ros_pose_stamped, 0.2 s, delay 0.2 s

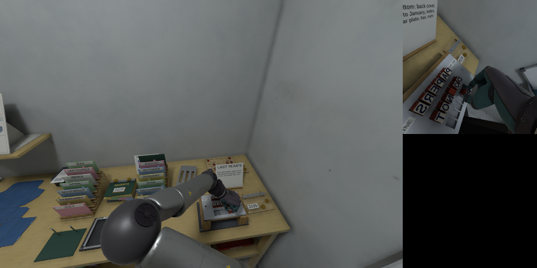R 384 -21 113, -18 -1 -98, 6 -100 0, 3, tips 15 34 124, 16 58 125, 7 46 63, -10 42 56, -22 42 51. Base. Camera 31 149 785, 84 -6 -54, -7 -100 0
pose: {position: {x: 0.3842, y: -0.0210, z: 0.1127}, orientation: {x: 0.996, y: 0.029, z: -0.089, w: 0.002}}
gripper: {position: 0.0026}
thumb: {thumb_x: 0.0150, thumb_y: 0.0342, thumb_z: 0.1236}
index: {index_x: 0.0159, index_y: 0.0580, index_z: 0.1251}
middle: {middle_x: 0.0068, middle_y: 0.0456, middle_z: 0.0626}
ring: {ring_x: -0.0099, ring_y: 0.0423, ring_z: 0.0559}
little: {little_x: -0.0218, little_y: 0.0416, little_z: 0.0506}
base: {forward: 0.0000, left: 0.0000, turn_left: 0.000}

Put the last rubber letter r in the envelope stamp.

pose: {position: {x: 0.3846, y: -0.0205, z: 0.1046}, orientation: {x: 0.996, y: 0.029, z: -0.089, w: 0.002}}
gripper: {position: 0.0001}
thumb: {thumb_x: 0.0161, thumb_y: 0.0460, thumb_z: 0.1198}
index: {index_x: 0.0181, index_y: 0.0447, index_z: 0.1203}
middle: {middle_x: 0.0067, middle_y: 0.0448, middle_z: 0.0633}
ring: {ring_x: -0.0104, ring_y: 0.0418, ring_z: 0.0566}
little: {little_x: -0.0214, little_y: 0.0416, little_z: 0.0505}
base: {forward: -0.0002, left: 0.0000, turn_left: 0.000}
